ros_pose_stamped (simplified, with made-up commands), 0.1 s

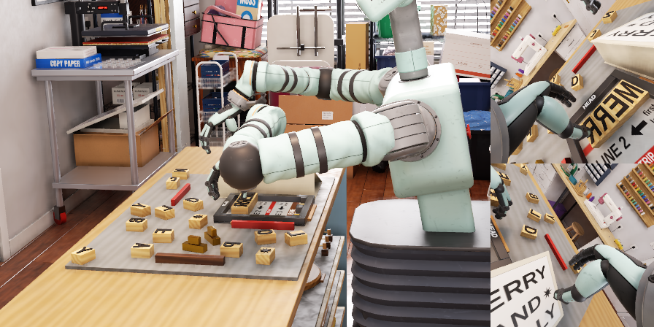R 539 -164 119, 0 0 -100, 94 34 0, 52, tips 13 7 104, 18 72 105, 3 72 106. L 476 26 58, 0 -1 -100, -100 7 0, 52, tips 13 -6 105, 18 -70 106, 3 -70 106. Base. Camera 42 1784 617, 21 -94 -26, -98 -21 -3
right_pose: {position: {x: 0.5386, y: -0.1639, z: 0.1191}, orientation: {x: -0.574, y: -0.819, z: 0.001, w: 0.001}}
right_gripper: {position: 0.0521}
right_thumb: {thumb_x: 0.0129, thumb_y: 0.0072, thumb_z: 0.1045}
right_index: {index_x: 0.0180, index_y: 0.0719, index_z: 0.1054}
right_middle: {middle_x: 0.0032, middle_y: 0.0718, middle_z: 0.1056}
left_pose: {position: {x: 0.4756, y: 0.0264, z: 0.0578}, orientation: {x: 0.682, y: -0.732, z: 0.002, w: 0.002}}
left_gripper: {position: 0.0517}
left_thumb: {thumb_x: 0.0129, thumb_y: -0.0059, thumb_z: 0.1047}
left_index: {index_x: 0.0182, index_y: -0.0705, index_z: 0.1057}
left_middle: {middle_x: 0.0034, middle_y: -0.0699, middle_z: 0.1057}
base: {forward: 0.0000, left: 0.0000, turn_left: 0.000}

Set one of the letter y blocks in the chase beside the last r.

right_pose: {position: {x: 0.5389, y: -0.1636, z: 0.1190}, orientation: {x: -0.575, y: -0.818, z: 0.002, w: 0.001}}
right_gripper: {position: 0.0525}
right_thumb: {thumb_x: 0.0130, thumb_y: 0.0071, thumb_z: 0.1045}
right_index: {index_x: 0.0179, index_y: 0.0714, index_z: 0.1054}
right_middle: {middle_x: 0.0032, middle_y: 0.0713, middle_z: 0.1056}
left_pose: {position: {x: 0.5408, y: 0.0328, z: 0.0592}, orientation: {x: 0.636, y: -0.772, z: 0.001, w: 0.003}}
left_gripper: {position: 0.0537}
left_thumb: {thumb_x: 0.0129, thumb_y: -0.0057, thumb_z: 0.1047}
left_index: {index_x: 0.0181, index_y: -0.0720, index_z: 0.1056}
left_middle: {middle_x: 0.0035, middle_y: -0.0721, middle_z: 0.1056}
